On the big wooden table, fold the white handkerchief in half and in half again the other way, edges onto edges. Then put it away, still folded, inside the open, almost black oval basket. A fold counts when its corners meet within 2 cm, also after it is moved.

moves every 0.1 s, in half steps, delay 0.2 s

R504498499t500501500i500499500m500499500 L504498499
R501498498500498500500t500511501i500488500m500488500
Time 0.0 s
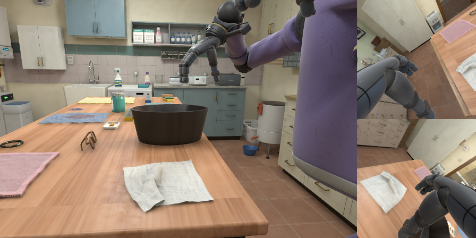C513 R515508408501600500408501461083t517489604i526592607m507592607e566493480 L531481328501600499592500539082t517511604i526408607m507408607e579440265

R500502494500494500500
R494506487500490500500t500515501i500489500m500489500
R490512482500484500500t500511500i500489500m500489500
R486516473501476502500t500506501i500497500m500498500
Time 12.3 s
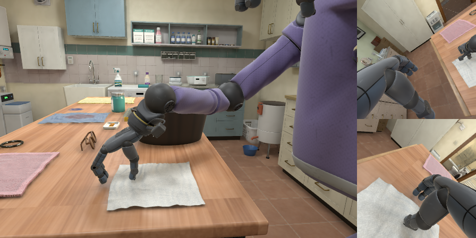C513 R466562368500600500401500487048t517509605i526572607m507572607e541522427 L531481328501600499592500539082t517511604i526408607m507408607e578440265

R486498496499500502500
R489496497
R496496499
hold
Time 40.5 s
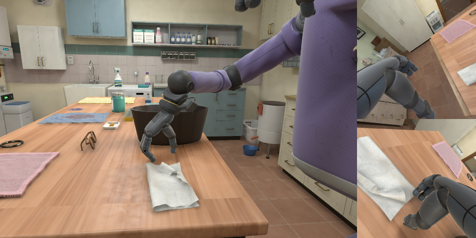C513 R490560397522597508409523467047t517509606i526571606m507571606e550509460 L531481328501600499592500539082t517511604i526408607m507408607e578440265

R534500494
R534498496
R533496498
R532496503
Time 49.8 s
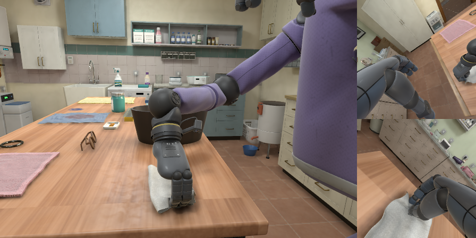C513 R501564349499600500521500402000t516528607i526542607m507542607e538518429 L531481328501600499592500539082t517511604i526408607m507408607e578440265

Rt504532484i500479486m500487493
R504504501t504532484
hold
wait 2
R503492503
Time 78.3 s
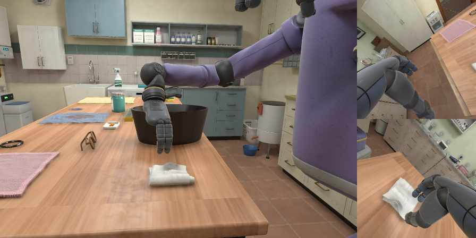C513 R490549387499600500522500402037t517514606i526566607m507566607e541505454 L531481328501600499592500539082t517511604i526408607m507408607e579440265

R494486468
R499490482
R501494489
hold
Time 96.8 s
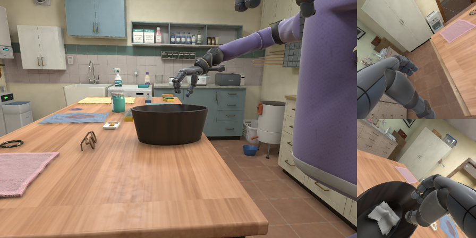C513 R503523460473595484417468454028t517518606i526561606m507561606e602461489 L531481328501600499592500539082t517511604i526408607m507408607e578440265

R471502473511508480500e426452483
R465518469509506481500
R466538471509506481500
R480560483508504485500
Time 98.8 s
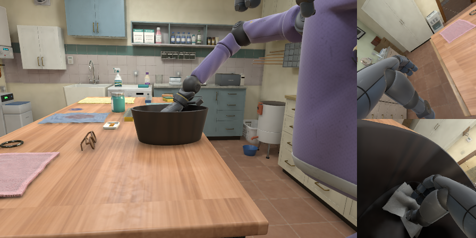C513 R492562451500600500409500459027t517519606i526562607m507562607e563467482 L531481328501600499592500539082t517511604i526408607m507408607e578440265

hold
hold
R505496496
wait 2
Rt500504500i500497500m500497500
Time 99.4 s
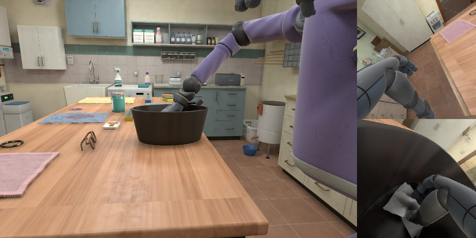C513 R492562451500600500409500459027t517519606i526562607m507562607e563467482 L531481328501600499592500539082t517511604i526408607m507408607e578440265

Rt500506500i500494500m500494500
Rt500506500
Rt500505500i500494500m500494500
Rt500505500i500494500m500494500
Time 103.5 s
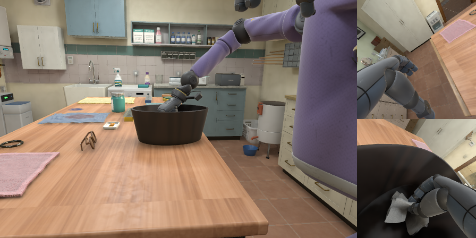C513 R491558451500600500412500453000t517531607i526545608m507545608e564465483 L531481328501600499592500539082t517511604i526408607m507408607e578440265

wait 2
R499502498500506500500
R494506495500512500500
R493506496500514500500
R493504496500514500500
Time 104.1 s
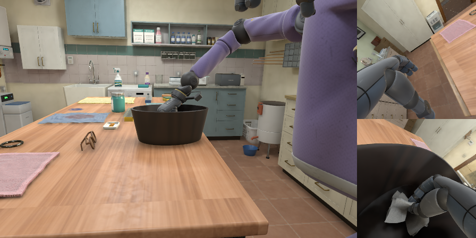C513 R490558451500600500410500456000t517531607i526545608m507545608e563465482 L531481328501600499592500539082t517511604i526408607m507408607e578440265

R497502497
R501500498
hold
hold
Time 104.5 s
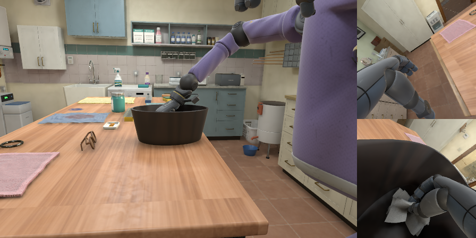C513 R488560451500600500407500464000t517531607i526545608m507545608e562468482 L531481328501600499592500539082t517511604i526408607m507408607e578440265

hold
R501502498500502500500
R499508498
R499512498501504502500
R499512498
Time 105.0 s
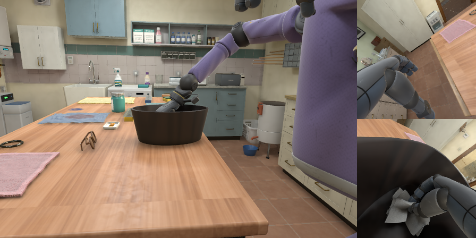C513 R488560451500600500407500464000t517531607i526545608m507545608e562468482 L531481328501600499592500539082t517511604i526408607m507408607e578440265

R501506496i500478486
hold
hold
hold
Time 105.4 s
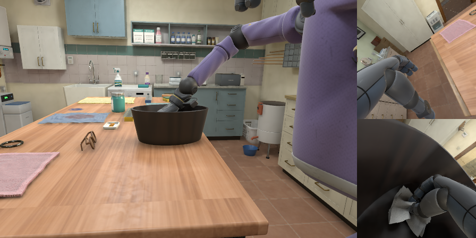C513 R487563450499600500406500466000t517531607i526545608m507545608e561470481 L531481328501600499592500539082t517511604i526408607m507408607e578440265

hold
hold
hold
hold
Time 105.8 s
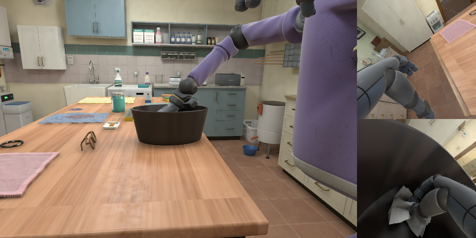C513 R487563450499600500406500466000t517531607i526545608m507545608e561470481 L531481328501600499592500539082t517511604i526408607m507408607e578440265

Rt504533484i500479487m500487493
R504498499t502518492i500491493m500498497
Rt500495498i500511498m500510499
Rt500481499i500522499m500520499
R504498499t500478499i500522499m500519499
Rt500484500i500514500m500514500
Rt500494500i500505500m500505500
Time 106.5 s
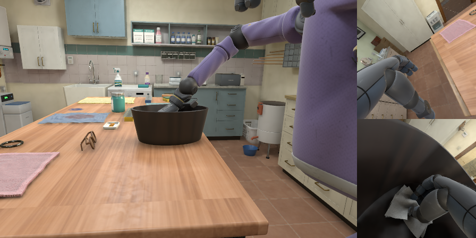C513 R487563450499600500406500466022t517522606i526559607m507559607e561470481 L531481328501600499592500539082t517511604i526408607m507408607e578440265

R504496499500500500500
hold
hold
hold
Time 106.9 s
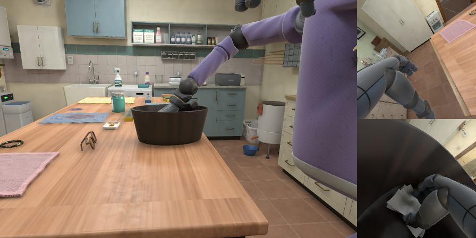C513 R488563451500600500406500466041t517512606i526568607m507568607e561470481 L531481328501600499592500539082t517511604i526408607m507408607e578440265

R504498499
R504500499
hold
R506500498
R506500498
hold
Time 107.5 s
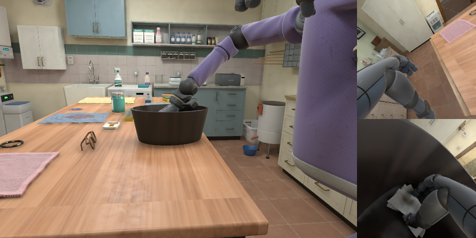C513 R488564451500600500406500466040t517512606i526568607m507568607e561471481 L531481328501600499592500539082t517511604i526408607m507408607e578440265

R504500499
hold
R506500498
hold
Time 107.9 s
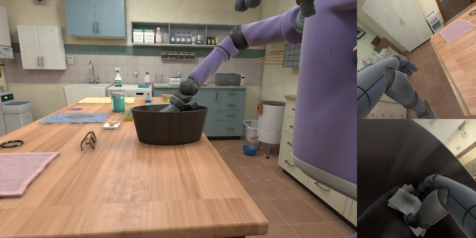C513 R488564451500600500406500466040t517512606i526568607m507568607e561471481 L531481328501600499592500539082t517511604i526408607m507408607e578440265

R506500498
R506500498
hold
R506500498
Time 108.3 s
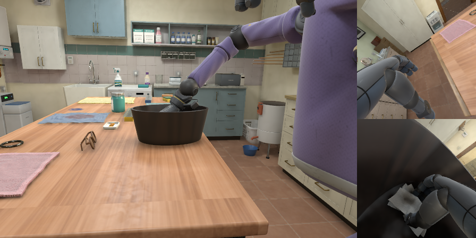C513 R488564451499600500406499466040t517512606i526568607m507568607e561471481 L531481328501600499592500539082t517511604i526408607m507408607e578440265

hold
R506500498
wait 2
R506500498t500492500i500509500m500508500
R508500500t501486500i500514500m500511500
R511500501t501486499i500514499
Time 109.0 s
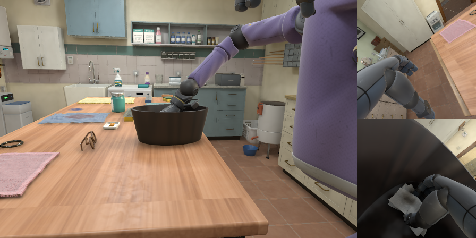C513 R488564451499600500406499466041t517512606i526568607m507568607e561471481 L531481328501600499592500539082t517511604i526408607m507408607e578440265

R511500501t501489499i500510499
R511498501t500493499i500507499
R510498499t500501500
R510498499t499504500
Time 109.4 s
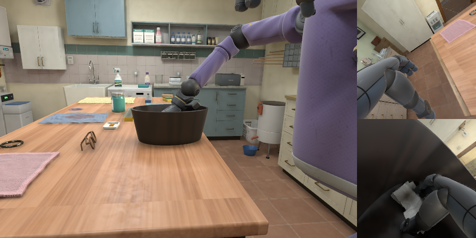C513 R490565451499600500406500466068t517497605i526581606m507581606e562470482 L531481328501600499592500539082t517511604i526408607m507408607e578440265

R511498501t500505501i500503500
Ri500502500
Ri500501500
R506500498
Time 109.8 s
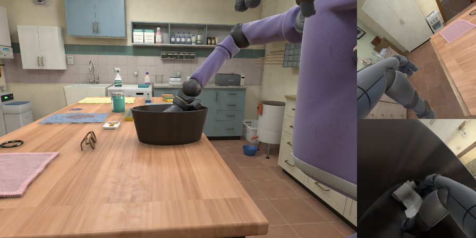C513 R491565452499600500406499466066t517500606i526582606m507582606e562469482 L531481328501600499592500539082t517511604i526408607m507408607e578440265

Rt500501500i500500499
Ri500499500
hold
R504496499
R504492499i500499500
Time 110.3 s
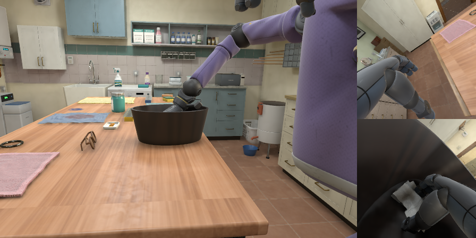C513 R491565452500600500406500466064t517501606i526581606m507581606e562469482 L531481328501600499592500539082t517511604i526408607m507408607e578440265

R502488499
R503476497i500499500
R503462497
R501454498
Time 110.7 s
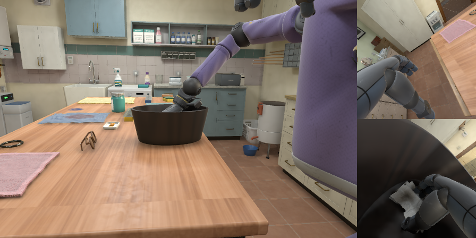C513 R491563452500600500406500466063t517502606i526580606m507580606e562468482 L531481328501600499592500539082t517511604i526408607m507408607e578440265

R501452496
R498454492
R495458491
R496468493
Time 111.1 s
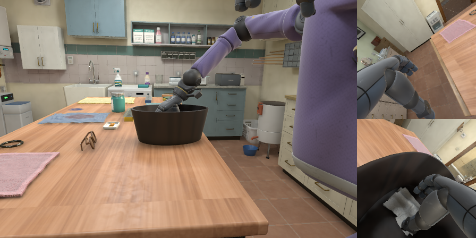C513 R491554451500600500406500466062t517502606i526579606m507579606e564462483 L531481328501600499592500539082t517511604i526408607m507408607e578440265

R499480496
R501488498
hold
hold
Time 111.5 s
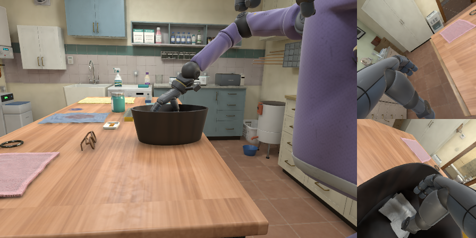C513 R489549450500600500406500466062t517502606i526579606m507579606e565459483 L531481328501600499592500539082t517511604i526408607m507408607e578440265

hold
R503500497498500501500t500510500i500489500m500489500
R501502498t500511500i500488500m500488500
R501504496496500501500t500510500i500488500m500488500
R500504494496500501500t500509500i500488500m500488500
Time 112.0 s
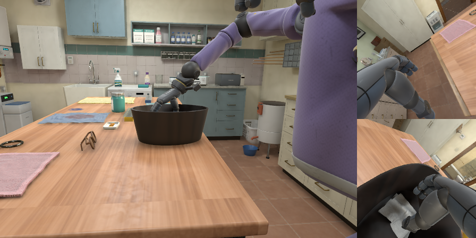C513 R489549450500600500406500466058t517504606i526577607m507577607e565459483 L531481328501600499592500539082t517511604i526408607m507408607e578440265

R501506496496502501500t500509500i500488500m500488500
R499504496496502501500t500509500i500495500m500495500
R499504496496500501500t500509500i500495500m500495500
R501504496496500501500t500506498i500494498m500496499
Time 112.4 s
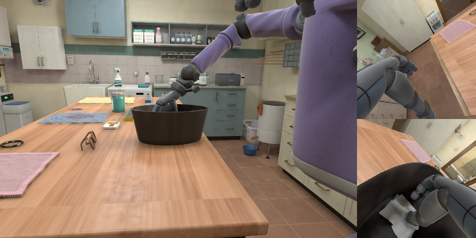C513 R489551449499600497406498467026t517518606i526559607m507559607e565460483 L531481328501600499592500539082t517511604i526408607m507408607e578440265

R500506494496500501500t500504500i500497500m500497500
R500506494496500501500t500507498i500495498m500497499
R501504496494500502500t500500501i500501500m500501500
R499504496t500499500
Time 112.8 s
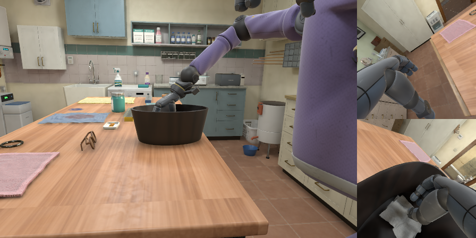C513 R488552449499600494406496467014t517525605i526555606m507555606e564462482 L531481328501600499592500539082t517511604i526408607m507408607e578440265

R499504496496502501500i500502501m500502501
R501502496
R503506497
R504512499
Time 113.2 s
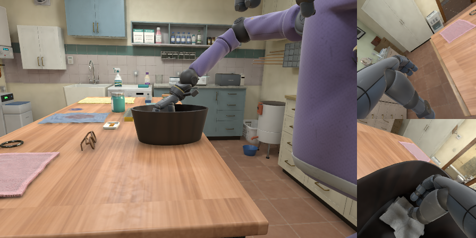C513 R487554448498599490405495468015t517525605i526556606m507556606e563464482 L531481328501600499592500539082t517511604i526408607m507408607e578440265

R504518499
R501520498
R499522498
R498522499
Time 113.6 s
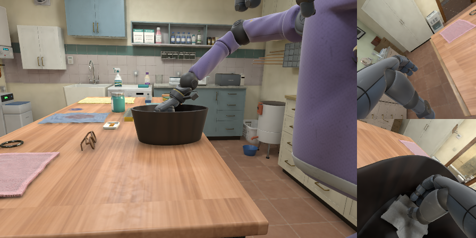C513 R487557448498599490405495468015t517525605i526556607m507556607e562466482 L531481328501600499592500539082t517511604i526408607m507408607e578440265

R498518499
R498512499
R499504498
R501500498
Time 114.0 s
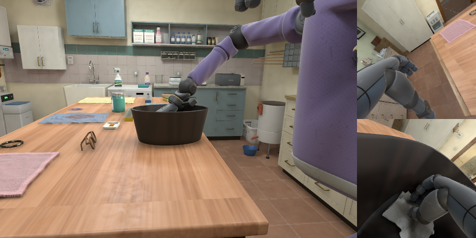C513 R486562448498599490405495468015t517525605i526556607m507556607e561470481 L531481328501600499592500539082t517511604i526408607m507408607e578440265

hold
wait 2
R501498498
R498500499t500499501
R496500499
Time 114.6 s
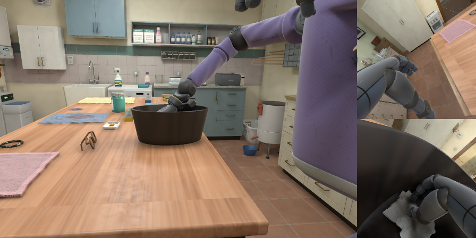C513 R486563448498599490405495468015t517525605i526556607m507556607e561472481 L531481328501600499592500539082t517511604i526408607m507408607e578440265

R498500499
R499500498t499500500
hold
R504500499t499501500
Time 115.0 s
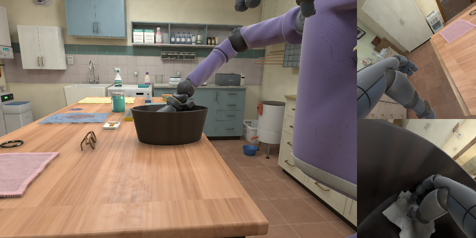C513 R484564448498599490405495468016t517524606i526556607m507556607e560473481 L531481328501600499592500539082t517511604i526408607m507408607e578440265

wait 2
Rt499501499
Rt499492499i500508500m500508500
R502500499t500490499
Rt500490499i500506500m500506500
R501498498t500492500
R501500498
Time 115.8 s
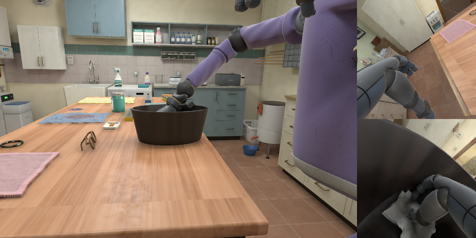C513 R484564448498599490405495468026t516520605i526561607m507561607e560473481 L531481328501600499592500539082t517511604i526408607m507408607e578440265

R501498498
R501498498
Rt500499501
Rt500502500i500498499m500499499
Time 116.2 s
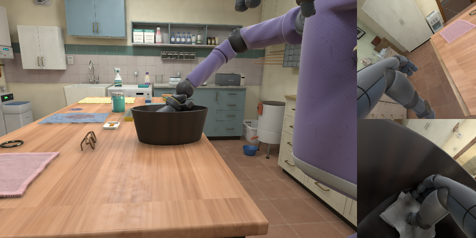C513 R484564448498599490405495468034t516514605i526563607m507563607e560474481 L531481328501600499592500539082t517511604i526408607m507408607e578440265

Rt501507500i500495499m500497500
R504500499t501508499m500497499
Rt501508499i500495499
Rt500505500m500499500
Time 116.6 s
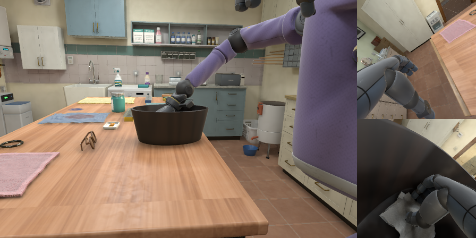C513 R484564448498600490405495468029t517517605i526561606m507561606e560474481 L531481328501600499592500539082t517511604i526408607m507408607e578440265

Rt500501500i500498500
hold
Rm500500501
R504494499t499499501
R503488497t499498501
R503478497
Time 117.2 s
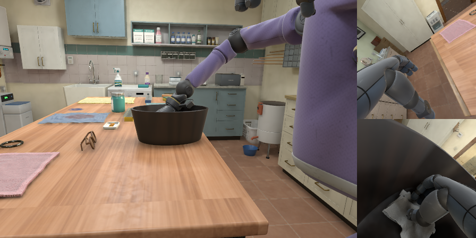C513 R484564448498599490405495468021t517522605i526558606m507558606e560474481 L531481328501600499592500539082t517511604i526408607m507408607e578440265

R504462499t500501500i500499500m500499500
R508450500t500501500
R515444500504496501500t500497500i500506500m500506500
R523442499510492499500
